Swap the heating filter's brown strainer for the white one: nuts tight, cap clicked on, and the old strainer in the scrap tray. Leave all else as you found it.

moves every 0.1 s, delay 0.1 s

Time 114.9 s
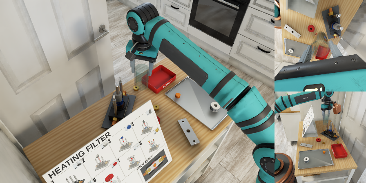C549 R510656406500600500404500526057

R557529464501509500500
R552532460501509499500
R548535457500509499500
R542537454500509499500
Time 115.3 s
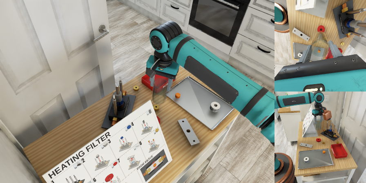C549 R528666395500600500407500536057

R538540452500509500500
R532542451500509500500
R528545451500508500500
R522549453500508500500
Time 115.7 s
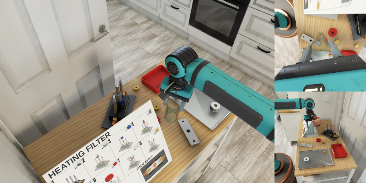C549 R540680380500600500411500545057

R518553456500507500500
R513552465500506500500
R508548476
R504539487500502500500
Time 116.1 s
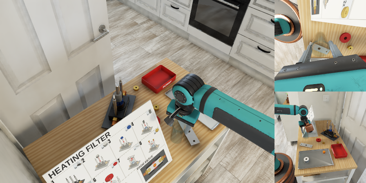C549 R546697367500600500415500552057

R502529494
R501517498
R501508499
hold
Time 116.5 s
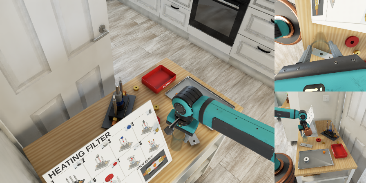C549 R546706365500600500415500553057

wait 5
R500499499
hold
hold
R500500499500500500515
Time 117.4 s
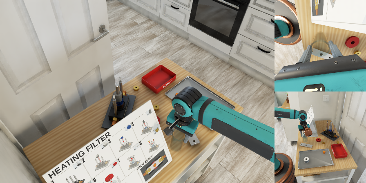C549 R546707365500600500415500553057

hold
hold
hold
R501493499
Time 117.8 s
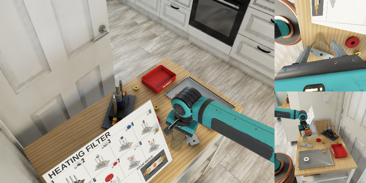C549 R546707365501600500415500553072

R501478499
R500462503500501500500
R497451513500502500500
R493449525500504500500
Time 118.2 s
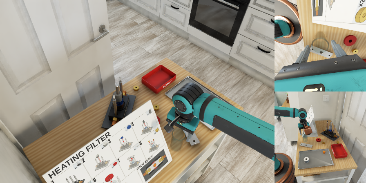C549 R546700366500600500415500553072

R487452538500505500500
R481456546500507500476
R475460552500508500500
R469463553500509500500
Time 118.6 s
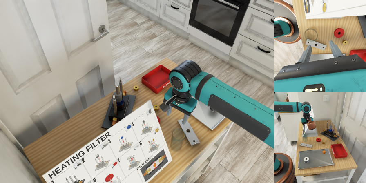C549 R541685377500600500419500558049

R463466552500509500500
R458470550500509500500
R453473547500510500500
R449476543500510500500
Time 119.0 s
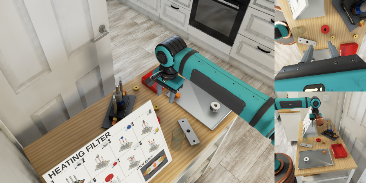C549 R529674394501600500425500566048

R444478538500510500500
R439481533500510501500
R435485527500509501500
R432491522500509501500
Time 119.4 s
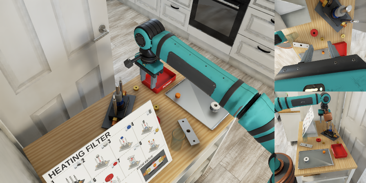C549 R511667406501600500433501574048

R431498515500508500500
R433507509500507500500
R444518503500506500500
R459529500500504501500
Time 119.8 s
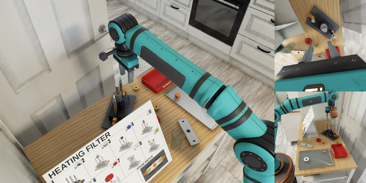C549 R489667410501600500440501580048

R478538499
R491543499
R498547499
R501547499
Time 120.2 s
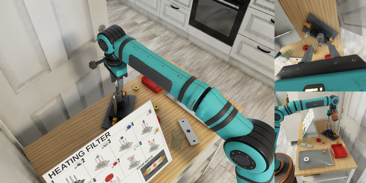C549 R481679410500600500442501581048

R501544499
R502536500
R502522500
R502510500
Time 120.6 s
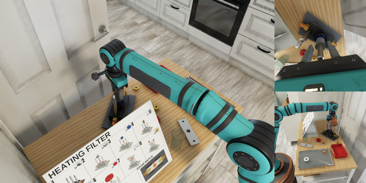C549 R481694410500600500442501581048

hold
R501499499
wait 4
R502498500
hold
hold
hold
